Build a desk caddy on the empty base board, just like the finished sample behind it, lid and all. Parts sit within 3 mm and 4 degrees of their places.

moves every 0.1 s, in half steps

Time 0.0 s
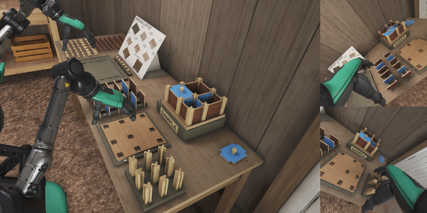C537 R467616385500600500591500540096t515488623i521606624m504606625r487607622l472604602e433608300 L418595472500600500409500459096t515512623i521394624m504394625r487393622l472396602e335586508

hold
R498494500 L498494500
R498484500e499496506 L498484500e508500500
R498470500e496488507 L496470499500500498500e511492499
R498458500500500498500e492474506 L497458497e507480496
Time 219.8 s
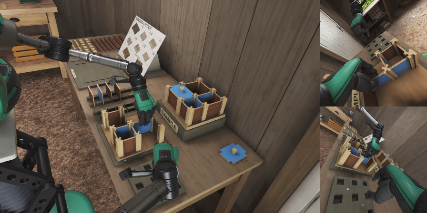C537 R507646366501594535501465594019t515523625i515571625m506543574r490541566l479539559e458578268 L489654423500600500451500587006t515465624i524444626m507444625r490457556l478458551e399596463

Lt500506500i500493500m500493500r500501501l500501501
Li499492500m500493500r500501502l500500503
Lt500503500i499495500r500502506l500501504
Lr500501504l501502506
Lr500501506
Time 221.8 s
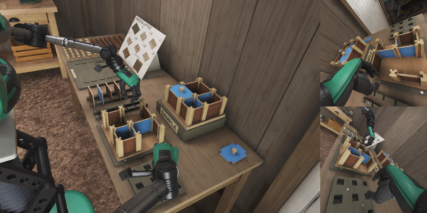C537 R507646366501594535501465594019t515523625i515571625m506543574r490541566l479539559e458578268 L471646455501600500407501537018t515470624i523437626m506437625r490460566l479461560e369590482

L465504561502462501500e452480516
L466504559501462503500
L468502560499462502500
L468504560500462500500
L467502562500464500500
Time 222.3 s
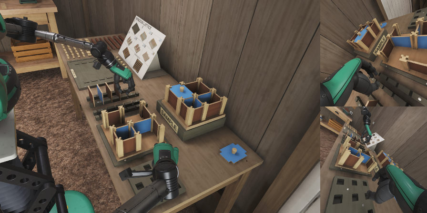C537 R507646366501594535501465594019t515523625i515571625m506543574r490541566l479539559e458578268 L463647470500600500400500503018t515470624i523437626m506437625r490460566l479461560e357586485

L465504561502464501500
L466504559502462501500
L468502560500462500500
L468504560499462502500
L469502558500464500500
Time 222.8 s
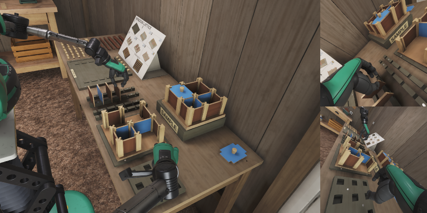C537 R507646366501594535501465594019t515523625i515571625m506543574r490541566l479539559e458578268 L454648486500600500405500470018t515470624i523437626m506437625r490460566l479461560e349583486

L470504552502468501500
L475504543502474501500
L482506531500480500500
L492508518500488500500
L497512505
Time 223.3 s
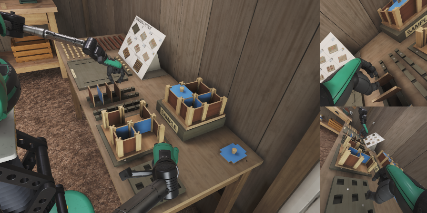C537 R507646366501594535501465594019t515523625i515571625m506543574r490541566l479539559e458578268 L450649495500600500412500453018t515470624i523437626m506437625r490460566l479461560e345582486

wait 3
L500500500
hold
hold
L501510503500498500500
L501520505
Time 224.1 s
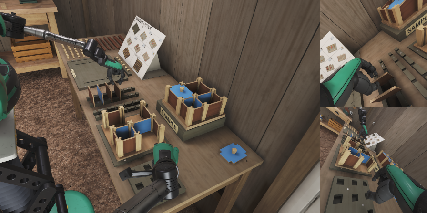C537 R507646365501594535501465594019t515523625i515571625m506543574r490541566l479539559e458578268 L450652495499600500412500453018t515470624i523437626m506437625r490460566l479461560e345582485

L500526504500498500500
L501524503
L500518500
L500510500
L500504500
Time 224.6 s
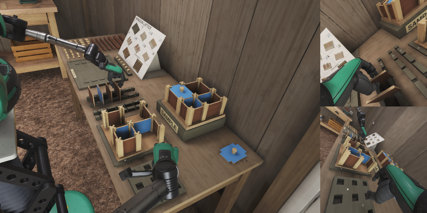C537 R507646366501594535501465594019t515523625i515571625m506543574r490541566l479539559e458578268 L450656495499600500412500452018t515470624i523437626m506437625r490460566l479461560e346585485

hold
hold
Lt500497500i500503500m500503500
Lt500495500i500506500m500505500
Lm500505500
Lt500496500i500506500m500505500
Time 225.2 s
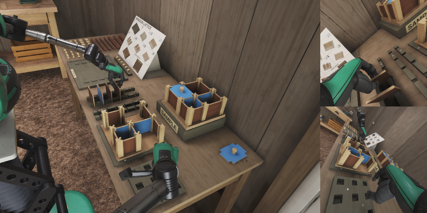C537 R507646366501594535501465594019t515523625i515571625m506543574r490541566l479539559e458578268 L450656495500600500412500452009t515465624i523442626m506442625r490460566l479461560e346585485

Lt500496500i500506500m500505500
Lt500496500i500506500m500505500
Lt500499500i500503499m500505500
Lt500496499i500503499m500501499
Lt501490497i499505498m500502498r500500498l500500498
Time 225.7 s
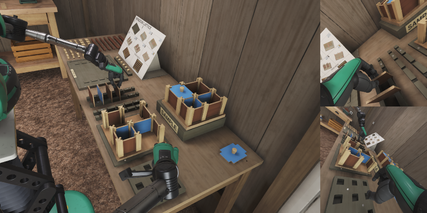C537 R507646366501594535501465594019t515523625i515571625m506543574r490541566l479539559e458578268 L450656495500600500412500452003t515464625i524446626m506446626r490460566l479461560e346585485

Lt502484494i498507497m500504496r500500497
Li498508497m500506497l501500497
L500494500t501485495i498509497m500507497r500500497
L500486500r500500497l501499497
L500474500
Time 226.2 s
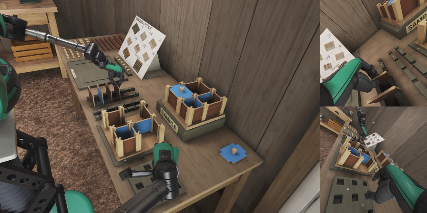C537 R507646366501594535501465594019t515523625i515571625m506543574r490541566l479539559e458578268 L450655495500600500412500452001t515463624i524447626m507446625r490460561l479460555e346584485

L498464499500502500500r500500497l500500498
L501454494502510497500m499506497l500500498
L506450485504520493500t502485495r500499497l500500498
L515448470506530490500
L522450453506536490500l500499498
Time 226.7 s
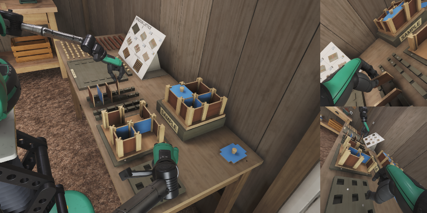C537 R507646366501594535501465594019t515523625i515571625m506543574r490541566l479539559e458578268 L452643491505600503406506467001t515463624i524447626m507446625r490459558l479460553e343580486

L528458442505536487500r499499499e500486504
L534468437503536486500
L535476435502536485500
L534480432501538487500r500499499l500499499
L533484434501536487500
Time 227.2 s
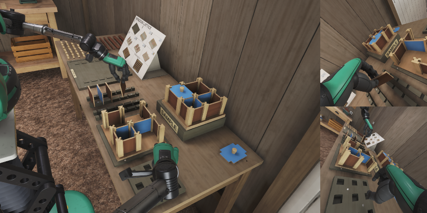C537 R507646366501594535501465594019t515523625i515571625m506543574r490541566l479539559e458578268 L461636474518598502402518499001t515463624i524447626m507446625r490458556l478459551e345579486

L533486434500536484500
L536486433499536486500
L536486433497536485500
L536486433497536485500
L535488435496536486500
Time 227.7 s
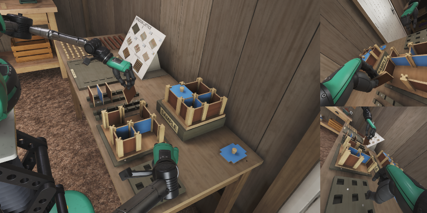C537 R507646366501594535501465594019t515523625i515571625m506543574r490541566l479539559e458578268 L471632457531595493410531530001t515463624i524447626m507446625r490458556l478458551e352583486

L537488436496536486500
L537486436495538485500
L535486435493538484500
L537486436492536486500
L538490434493536489500
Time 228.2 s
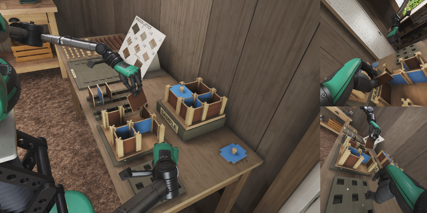C537 R507646366501594535501465594019t515523625i515571625m506543574r490541566l479539559e458578268 L481629439536590477428543554001t515463624i524447626m507446625r490458556l478458551e364590483

L538490434493536489500e562534473
L537492436491536488500t503485494r500499500e563532467
L539494437491536488500e567532460
L538500439490534490500e568530454
L535510444490532490500e566526453
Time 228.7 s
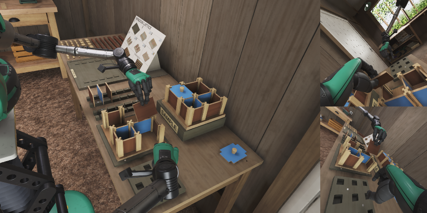C537 R507646366501594535501465594019t515523625i515571625m506543574r490541566l479539559e458578268 L490628422534584458453554570001t516463624i524447626m507446625r490457556l478458550e381598473

L526518459491526492500
L517524475494520494500
L506522490
L501516498
L499508502500500500500
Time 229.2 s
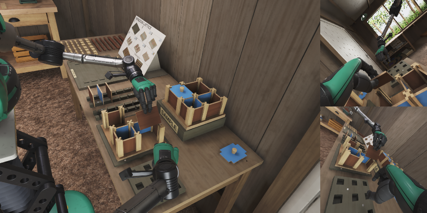C537 R507646366501594535501465594019t515523625i515571625m506543574r490541566l479539559e458578268 L493633417531581451463558572001t516463624i524447626m507446625r490457556l478458550e390602466

hold
hold
hold
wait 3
L498502496491498499500
L496506495484496500500
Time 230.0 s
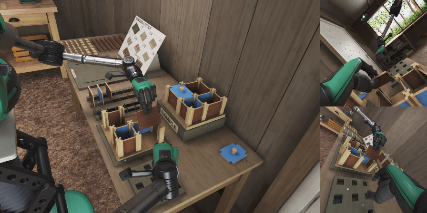C537 R507646366501594535501465594019t515523625i515571625m506543574r490541566l479539559e458578268 L493633417532580449463560571001t516463624i524447626m507446625r490457556l478458550e390603465

L496506495486498501500
hold
hold
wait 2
L500500500
L500502500499498497500
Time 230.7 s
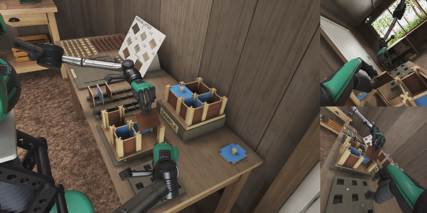C537 R507646366501594535501465594019t515523625i515571625m506543574r490541566l479539559e458578268 L493634416532577445462564567001t516463624i524447626m507446625r490457556l478458550e389605464

L498504499
L497506498
L495504497
L495504497
L497502501499502502500
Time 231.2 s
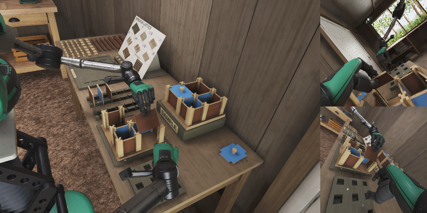C537 R507646366501594535501465594019t515523625i515571625m506543574r490541566l479539559e458578268 L492635415533576445462564566001t516463624i524447626m507446625r490457556l478458550e388606463

L501502503498502503500
L504502505497502505500
L505504503496500507500
L504502500499498506500
L502498497504498505500
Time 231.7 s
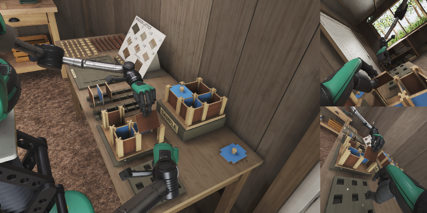C537 R507646366501594535501465594019t515523625i515571625m506543574r490541566l479539559e458578268 L493636416529577443459564565001t516463624i524447626m507446625r490457556l478458550e389605463

L503494495512500507500
L506492490519500511500t504485495
L510488483526500515500
L510486478532500516500
L514486476534500517500
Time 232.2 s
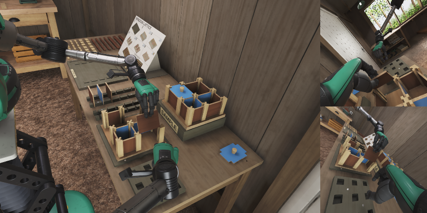C537 R507646366501594535501465594019t515523625i515571625m506543574r490541566l479539559e458578268 L495634413520590461453543577001t516463624i524447626m507446625r490457556l478458550e394598466

L514490476535500520500e546442504
L513494473535500520500e551442495
L513496473536500518500
L511506476529500517500
L510510483523500513500
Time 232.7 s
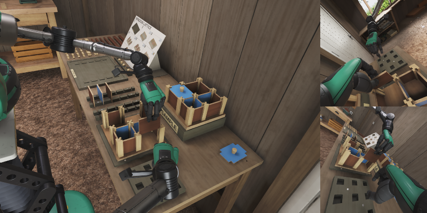C537 R507646365501594535501465594019t515523625i515571625m506543574r490541566l479539559e458578268 L497634408504599488448512585001t516463624i524447626m507446625r490457556l478458550e406585463

L505510491514500508500
hold
hold
hold
hold
hold
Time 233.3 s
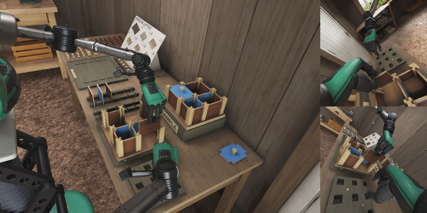C537 R507646366501594535501465594019t515523625i515571625m506543574r490541566l479539559e458578268 L498635407502600493448507585001t516463624i524447626m507446625r490457556l478458550e409584461

L500514500500504500500
L500534500500506500500
L500554500
L500564500
L500560500
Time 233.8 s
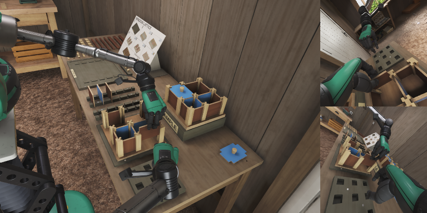C537 R507646366501594535501465594019t515523625i515571625m506543574r490541566l479539559e458578268 L498645407502600493451507587001t516463624i524447626m507446625r490457556l478458550e409588458

L500552500
L500536500
L500522500t502489497i498507497m499504498
Lt501496499i499502499m500501499
L500502500t500501500i500499500m500499500
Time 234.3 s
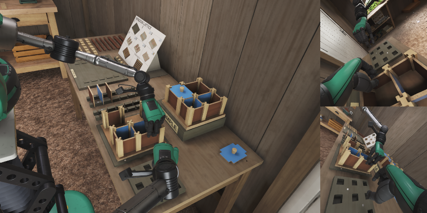C537 R507646366501594535501465594019t515523625i515571625m506543574r490541566l479539559e458578268 L498654407502600493451507587002t516463624i524446626m506446625r490457556l478458550e409592455

Lt500501500i500499500m500499500
Lt500502500i500498500m500498500
Lt500502500i500498500m500498500
Lt500505500i500493500m500494500r500501501l500501501
Lt500505500i500492500m500493500r500500503l501503503
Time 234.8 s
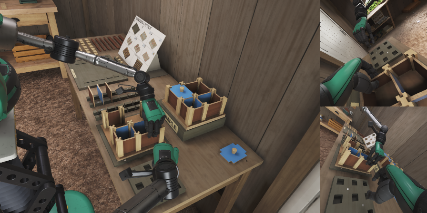C537 R507646365501594535501465594019t515523625i515571625m506543574r490541566l479539559e458578268 L498654407502600493451507587012t516468625i524441626m507441625r490457557l478459551e409592455

Lt500503500i500494499r500501504l500501504
Lr500501503l500501503
Lt499500500r500503504l501500505
Lr500502504
L500498500l501500504
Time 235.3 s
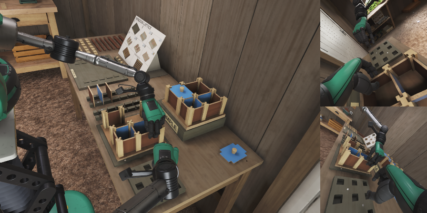C537 R507646366501594535501465594019t515523625i515571625m506543574r490541566l479539559e458578268 L498654407502600493451507587018t515470625i524437625m507436625r490460563l479461558e409592455

L500492500r500500502l500500502
L498482499r500500502e503486511
L498462499r500500502
L497448505502498501500
L485450522502488501500
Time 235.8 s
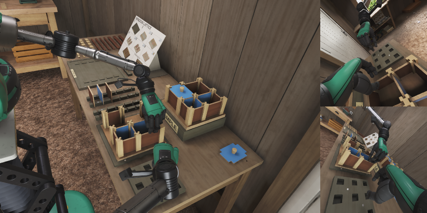C537 R507646365501594535501465594019t515523625i515571625m506543574r490541566l479539559e458578268 L498645408502600493449507586018t515470625i524437625m507436625r490460566l479461559e409588458

L469464542502474501500
L455482559500466500500
L450494568500464500500
L446504570501462503500
L449506570501462503500e426484552
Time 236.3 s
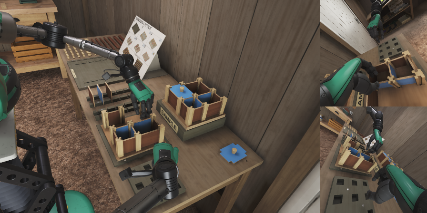C537 R507646366501594535500465594019t515523625i515571625m506543574r490541566l479539559e458578268 L486642424503600495425506566018t515470625i524437625m507436625r490460566l479461559e393586474

L450506568501462503500
L450506571502462501500
L449506570502462501500
L448506571501462503500
L448506571501462503500
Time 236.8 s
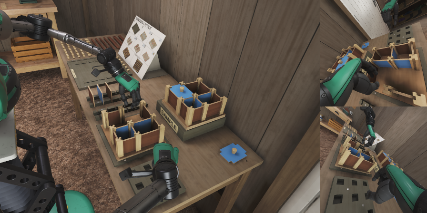C537 R507646366501594535501465594019t515523625i515571625m506543574r490541566l479539559e458578268 L472644442504600497407504537018t515470625i524437625m507436625r490460566l479461559e374582484

L450506571501462503500
L451506569501462503500
L450506571501462503500
L449506570501462503500e439478509
L449506570501462503500
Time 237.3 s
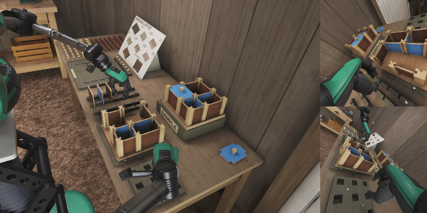C537 R507646366501594535501465594019t515523625i515571625m506543574r490541566l479539559e458578268 L459645461503600499400503504018t515470625i524437625m507436625r490460566l479461559e357579487

L450506571501462503500
L449506572501462503500
L450504571501462503500
L449506570501464503500
L453506565501466503500
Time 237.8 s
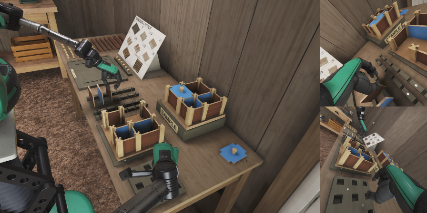C537 R507646366501594535501465594019t515523625i515571625m506543574r490541566l479539559e458578268 L446647479501600500404501471018t515470625i524437625m507436625r490460566l479461559e344574488

L456506560501468503500
L464506551501472503500
L474506538500478500500
L488510521500488500500
L496512507
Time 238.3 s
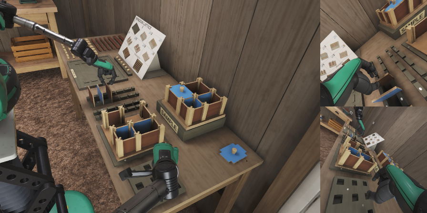C537 R507646366501594535501465594019t515523625i515571625m506543574r490541566l479539559e458578268 L439649489500600500412500453018t515470625i524437625m507436625r490460566l479461559e338571487

L500508500
hold
hold
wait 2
L501512503
L501524503501498503500
